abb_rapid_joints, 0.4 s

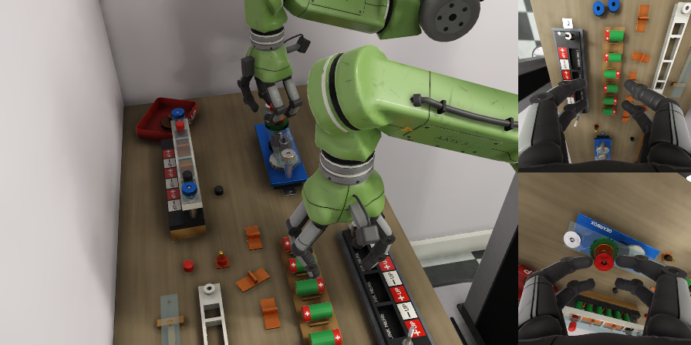R joints 6 -9 28 88 129 136 8, 441 -234 107, 0 0 -100, -42 91 0, 29, tips 18 -23 131, 18 22 130, -18 22 130, -18 -22 130. L joints -5 -22 50 82 125 142 -50, 426 165 150, 0 0 -100, 100 0 0, 55, tips 18 36 146, 18 -36 146, -18 -36 147, -18 36 146. Torso joints 834. Base. Camera 587 585 683, -11 -74 -66, -98 17 -3
T_ROB_R: MoveAbsJ [5.8,-9.3,27.5,88.4,129.0,135.9,8.2], vmax, fine, tool0;
T_ROB_R: g_MoveTo 28.9;
T_ROB_R: Set_thumb [18.1,-22.6,131.0];
T_ROB_R: Set_index [18.4,22.2,130.4];
T_ROB_R: Set_middle [-18.4,22.2,130.4];
T_ROB_R: Set_ring [-18.4,-22.0,130.3];
T_ROB_L: MoveAbsJ [-5.4,-22.3,50.4,81.7,124.7,141.7,-49.9], vmax, fine, tool0;
T_ROB_L: g_MoveTo 55.4;
T_ROB_L: Set_thumb [18.4,35.7,146.3];
T_ROB_L: Set_index [18.4,-35.7,146.5];
T_ROB_L: Set_middle [-18.4,-35.6,146.5];
T_ROB_L: Set_ring [-18.4,35.7,146.5];
Set_torso [834.2];
Set_base [0.0,0.0,0.0];

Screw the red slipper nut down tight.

T_ROB_R: MoveAbsJ [4.4,-15.6,34.7,86.5,130.7,133.4,-41.8], vmax, fine, tool0;
T_ROB_R: g_MoveTo 29.0;
T_ROB_R: Set_index [18.4,22.6,130.4];
T_ROB_R: Set_middle [-18.4,21.6,130.2];
T_ROB_R: Set_ring [-18.4,-21.4,130.1];
T_ROB_L: g_MoveTo 55.9;
T_ROB_L: Set_thumb [18.4,35.4,146.3];
T_ROB_L: Set_middle [-18.4,-36.0,146.5];
Set_base [0.0,-0.1,0.0];
